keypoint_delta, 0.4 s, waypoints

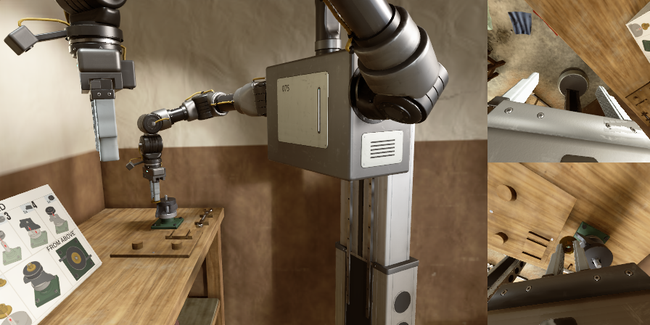R -357 346 1337, 0 100 0, -58 0 81, 19. L -190 50 478, 0 100 0, -42 0 91, 110. Base. Camera 489, -1 16 99, 100 4 0

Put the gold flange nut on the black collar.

R518478566511500523489500475 L500500500 B500500500
